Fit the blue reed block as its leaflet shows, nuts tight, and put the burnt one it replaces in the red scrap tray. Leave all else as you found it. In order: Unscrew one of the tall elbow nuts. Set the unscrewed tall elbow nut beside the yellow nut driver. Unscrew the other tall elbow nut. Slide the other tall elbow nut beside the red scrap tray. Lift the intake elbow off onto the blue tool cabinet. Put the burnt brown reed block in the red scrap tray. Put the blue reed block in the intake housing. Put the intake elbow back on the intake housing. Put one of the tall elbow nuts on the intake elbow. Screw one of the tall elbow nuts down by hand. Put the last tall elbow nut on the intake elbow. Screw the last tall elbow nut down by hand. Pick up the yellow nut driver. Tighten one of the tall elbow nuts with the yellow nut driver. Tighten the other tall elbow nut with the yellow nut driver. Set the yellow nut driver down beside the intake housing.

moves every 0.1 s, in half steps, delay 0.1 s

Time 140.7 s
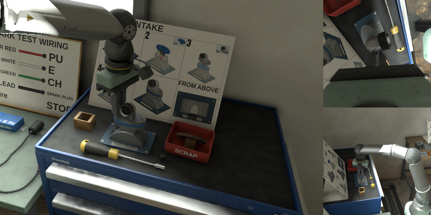C534 R482609397500600500436500423009e416536337

hold
hold
R500496500500474500500
R498490500500430500500
R498486500500400500500
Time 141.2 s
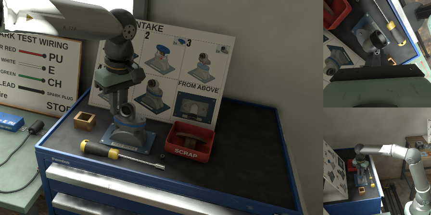C534 R482609397500600500429500430017e416536337

R496488502500392500500
R496492502500392500500
R498496500500392500500
R500500500500392500500
R500500500500390500500
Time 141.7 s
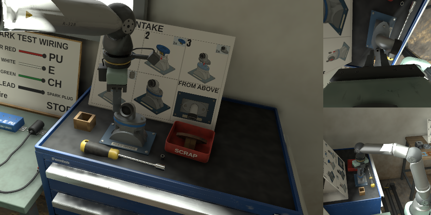C534 R481606398500600500521500402017e417536335

R500500500500390500500
R500500500500392500500
R500500500500392500500
R500500500500392500500
R500500500500392500500
